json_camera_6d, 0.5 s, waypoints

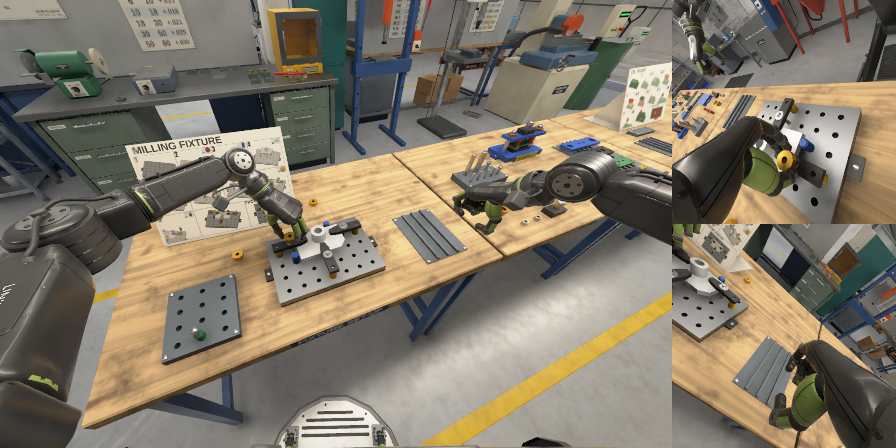R 323 -3 565, 0 69 72, -43 -65 62, 21, tips 16 21 106, 17 72 108, 6 44 74, -10 40 66, -21 39 60. L -128 34 630, -1 69 73, -96 -22 20, 24, tips 16 -28 124, 23 -66 125, 6 -68 125, -10 -43 56, -22 -41 51. Base. Head -1 46. Camera 571, 0 -69 -72
{"right": {"position": [0.323, -0.003, 0.565], "rotation": [-0.901, 0.313, -0.301, -0.434, -0.653, 0.621], "gripper": 0.021, "thumb": [0.016, 0.021, 0.106], "index": [0.017, 0.072, 0.108], "middle": [0.006, 0.044, 0.074], "ring": [-0.010, 0.040, 0.066], "little": [-0.021, 0.039, 0.060]}, "left": {"position": [-0.128, 0.034, 0.630], "rotation": [-0.291, 0.692, -0.660, -0.957, -0.216, 0.196], "gripper": 0.024, "thumb": [0.016, -0.028, 0.124], "index": [0.023, -0.066, 0.125], "middle": [0.006, -0.068, 0.125], "ring": [-0.010, -0.043, 0.056], "little": [-0.022, -0.041, 0.051]}, "base": [0.000, 0.000, 0.000], "head": [-0.018, 0.804]}

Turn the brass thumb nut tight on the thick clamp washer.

{"right": {"position": [0.323, -0.004, 0.565], "rotation": [-0.907, 0.306, -0.289, -0.420, -0.656, 0.626], "gripper": 0.021, "thumb": [0.017, 0.022, 0.107], "index": [0.017, 0.072, 0.108], "middle": [0.006, 0.044, 0.074], "ring": [-0.010, 0.040, 0.066], "little": [-0.021, 0.039, 0.059]}, "left": {"position": [-0.128, 0.033, 0.631], "rotation": [-0.802, 0.427, -0.418, -0.598, -0.578, 0.555], "gripper": 0.009, "thumb": [0.013, -0.039, 0.121], "index": [0.022, -0.061, 0.124], "middle": [0.006, -0.060, 0.123], "ring": [-0.010, -0.044, 0.055], "little": [-0.022, -0.041, 0.051]}, "base": [0.000, 0.000, 0.000], "head": [-0.018, 0.804]}
